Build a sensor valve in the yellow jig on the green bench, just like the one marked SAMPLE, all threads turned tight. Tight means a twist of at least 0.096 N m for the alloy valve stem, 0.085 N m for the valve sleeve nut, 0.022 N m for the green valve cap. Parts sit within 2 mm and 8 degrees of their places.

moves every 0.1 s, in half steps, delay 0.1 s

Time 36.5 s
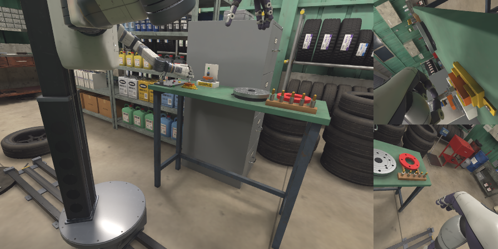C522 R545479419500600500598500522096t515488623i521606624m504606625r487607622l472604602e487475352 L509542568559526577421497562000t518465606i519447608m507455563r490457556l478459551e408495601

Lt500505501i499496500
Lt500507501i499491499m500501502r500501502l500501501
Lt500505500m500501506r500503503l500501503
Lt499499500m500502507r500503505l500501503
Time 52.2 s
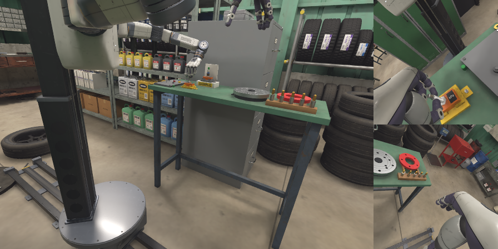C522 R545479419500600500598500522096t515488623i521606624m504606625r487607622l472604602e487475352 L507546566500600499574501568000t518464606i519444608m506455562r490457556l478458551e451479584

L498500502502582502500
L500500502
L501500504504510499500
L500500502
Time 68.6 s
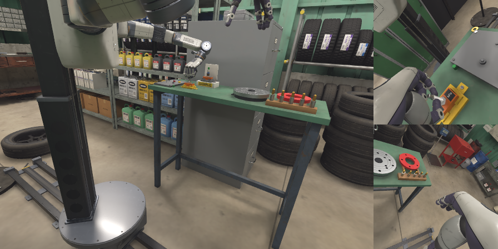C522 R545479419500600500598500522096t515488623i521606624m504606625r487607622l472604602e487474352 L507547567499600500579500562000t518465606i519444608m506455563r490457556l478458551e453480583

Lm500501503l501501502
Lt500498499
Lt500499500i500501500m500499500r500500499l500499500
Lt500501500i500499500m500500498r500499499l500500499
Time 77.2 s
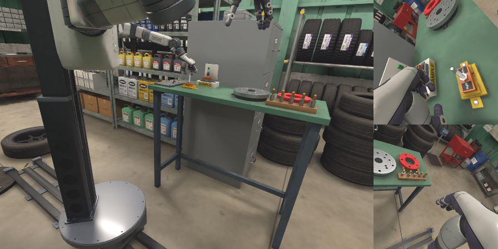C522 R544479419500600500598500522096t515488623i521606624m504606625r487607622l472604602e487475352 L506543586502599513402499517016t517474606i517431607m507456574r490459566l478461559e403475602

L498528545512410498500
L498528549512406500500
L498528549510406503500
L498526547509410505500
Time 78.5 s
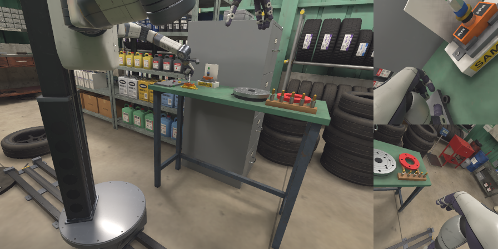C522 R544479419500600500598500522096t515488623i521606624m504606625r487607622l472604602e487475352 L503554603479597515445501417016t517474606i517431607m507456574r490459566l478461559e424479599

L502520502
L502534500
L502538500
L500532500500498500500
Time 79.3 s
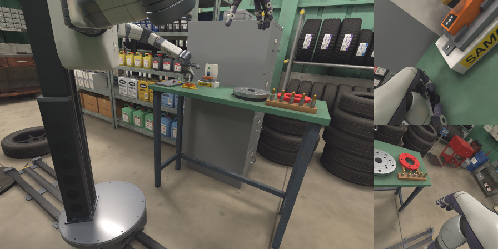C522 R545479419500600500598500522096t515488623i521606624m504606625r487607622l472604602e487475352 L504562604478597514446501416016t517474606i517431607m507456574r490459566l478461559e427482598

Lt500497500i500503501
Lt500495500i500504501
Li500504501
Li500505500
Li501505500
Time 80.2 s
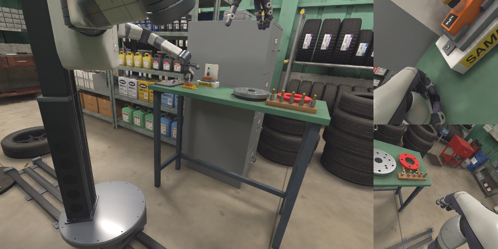C522 R545479419500600500598500522096t515488623i521606624m504606625r487607622l472604602e487475352 L504562604478597514446501416006t517469606i518440607m507456574r490459566l478461559e427482598

Lt500499499i500501499m500500497r500500497l501499498
hold
L500502500t500498499i500502499m500500497r500500497l501500497
Li500502500m500500497r500500497l500500498
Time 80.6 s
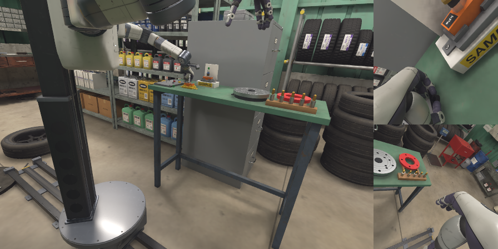C522 R545479419500600500598500522096t515488623i521606624m504606625r487607622l472604602e487475352 L504562604478597514447501416005t517468606i518441607m507456571r490459564l479460558e427482598

L500490500m500500497l500500498e502488500
L500476500r500499498
L500448500
L500428498
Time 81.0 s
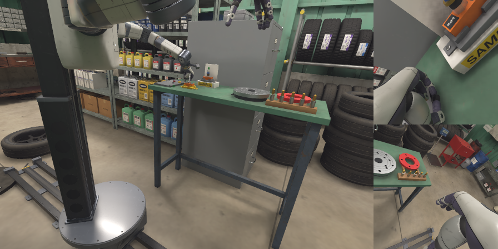C522 R545479419500600500598500522096t515488623i521606624m504606625r487607622l472604602e487474352 L504559604478597514446500416004t517468606i518441608m507456568r490459561l479460555e426479598

L503406490500502500500
L503396477
L504404451500504500500
L506418423500506500500e513468494
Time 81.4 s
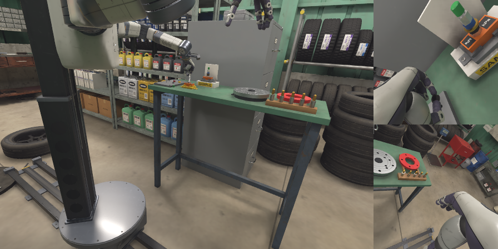C522 R544479419500600500598500522096t515488623i521606624m504606625r487607622l472604602e487475352 L504544602479597515446501416004t517468606i518441608m507456568r490459561l479460555e424476599

L509434398500508502500e531466488
L511442386500510502500
L510458390500510502500t500498500i500503499
L509472400500508500500r500500499
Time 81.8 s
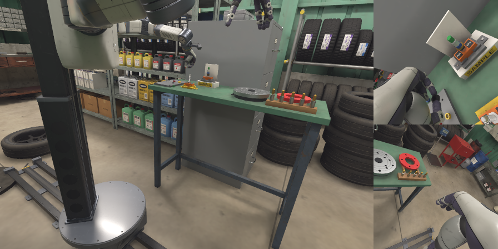C522 R545479419500600500598500522096t515488623i521606624m504606625r487607622l472604602e487475352 L505529582479597516441501419004t517468606i518441608m507456568r490459561l479460555e431469596

L506504425500506500500m500500499l500499499
L503534449
L501552476e521514491
L501554490e513512494
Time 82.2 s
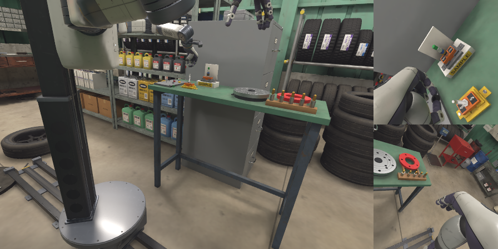C522 R545479419500600500598500522096t515488623i521606624m504606625r487607622l472604602e487475352 L506530569480596517438501421003t517467606i518441608m507456568r490459560l478460554e436470593

L500538498e508512497
L500518500e502508500
hold
L500502500
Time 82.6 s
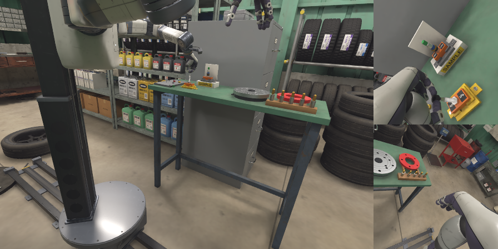C522 R545479419500600500598500522096t515488623i521606624m504606625r487607622l472604602e487474352 L507537568480596517438501421003t517467606i518441608m507456567r490459560l478459554e438472593

R500500500
hold
hold
L500500500504500499500
L502502498510500497500
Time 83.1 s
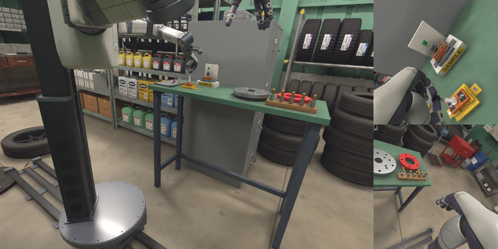C522 R545479419500600500598500522096t515488623i521606624m504606625r487607622l472604602e487474352 L507537568480596517438501421003t517467606i518441608m507456567r490459560l478459554e438472593

L502506498
L502510500
L500512502502500500500
L500514500
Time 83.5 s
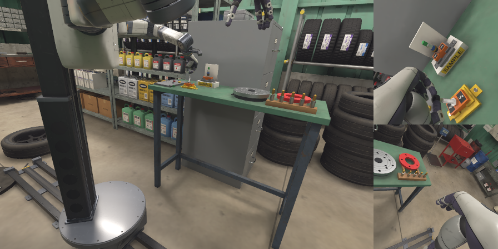C522 R545479419500600500598500522096t515488623i521606624m504606625r487607622l472604602e487474352 L507539568481596521438505422003t517467606i518441608m507456567r490459560l478459554e440473592

L500514500
L500512500
L500508500
L500506500
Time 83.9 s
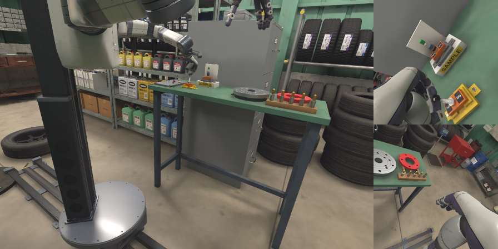C522 R545479419500600500598500522096t515488623i521606624m504606625r487607622l472604602e487474352 L507541568481596522438506422003t517467606i518441608m507456567r490459560l478459554e440474592

L500504500
L500506500
L500508500
L500512500
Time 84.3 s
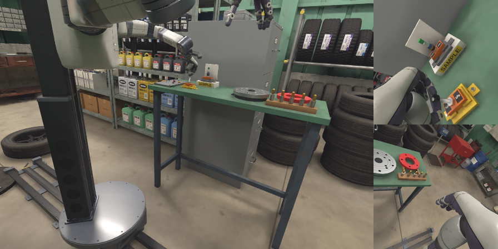C522 R544479419500600500598500522096t515488623i521606624m504606625r487607622l472604602e487474352 L507542568481596522438506422004t517467607i518441608m507456567r490459560l478459554e440474591

L500514500
L500514500
L500512500
L500512500
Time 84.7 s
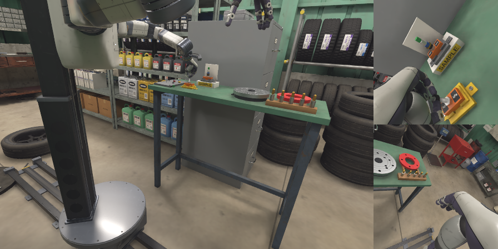C522 R545479419500600500598500522096t515488623i521606624m504606625r487607622l472604602e487474352 L507544568481596522438506422004t517467607i518440608m507456567r490459560l478459554e441475591

L500514500
L500500500
hold
hold
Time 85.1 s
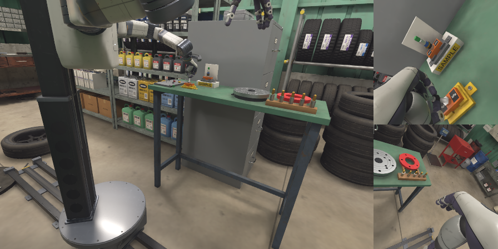C522 R544479419500600500598500522096t515488623i521606624m504606625r487607622l472604602e487474352 L507545568481596522438506422004t517468607i518440608m507456567r490459560l478459554e441476591

hold
hold
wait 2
L500504500
L500508500
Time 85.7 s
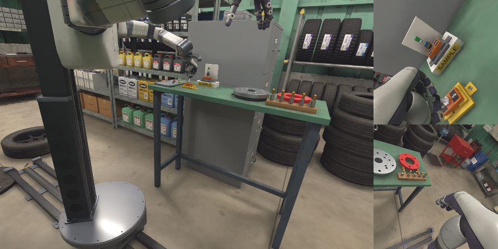C522 R545479419500600500598500522096t515488623i521606624m504606625r487607622l472604602e487474352 L507545568481596522438506422004t517468607i518440608m507456567r490459560l478459554e441476591

L500512500
L500500500i501505497m500500501
hold
hold
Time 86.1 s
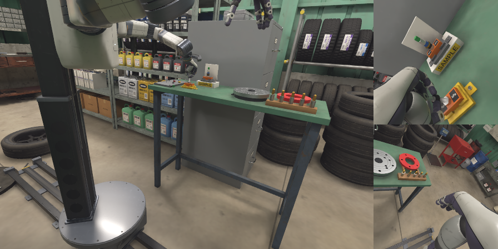C522 R544479419500600500598500522096t515488623i521606624m504606625r487607622l472604602e487474352 L507545568481596522438506422005t517468607i518440608m507456567r490459560l478459554e441476591

hold
hold
hold
Li501504498
L500506500
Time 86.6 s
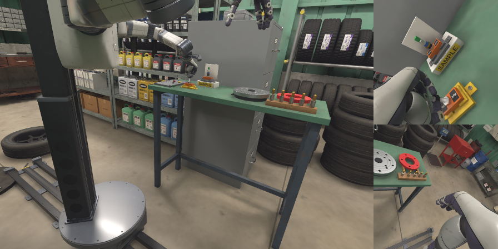C522 R544479419500600500598500522096t515488623i521606624m504606625r487607622l472604602e487474352 L507545568481596522438506422005t517468607i518440608m507456567r490459560l478459554e441476591

L500510500
L500516500
L500500500
hold
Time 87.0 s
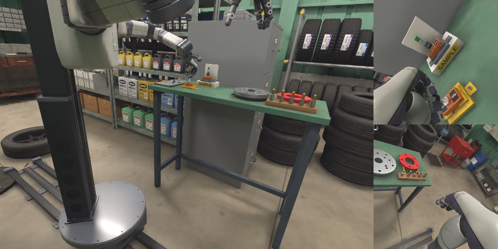C522 R544479419500600500598500522096t515488623i521606624m504606625r487607622l472604602e487474352 L507545568482596522438506421005t517468607i518440608m507456565r490459560l478459554e441476591

hold
hold
hold
hold
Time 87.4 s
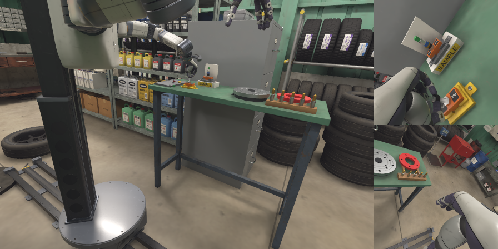C522 R544479419500600500598500522096t515488623i521606624m504606625r487607622l472604602e487474352 L507545568481596522438506422005t517468607i518440608m507456567r490459560l478459554e441476591

hold
L500500502
L501500504
L499500504
L498500502
hold
L498502498
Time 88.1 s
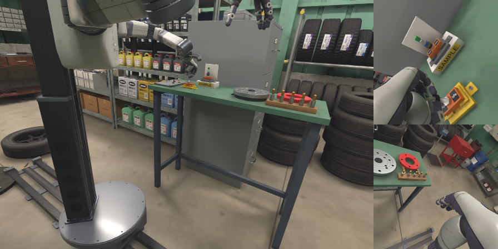C522 R545479419500600500598500522096t515488623i521606624m504606625r487607622l472604602e487474352 L507545568481596522438506422005t517468607i518440608m507456567r490459560l478459554e440476592

L498502498498500500500
L500502498
hold
L502502498
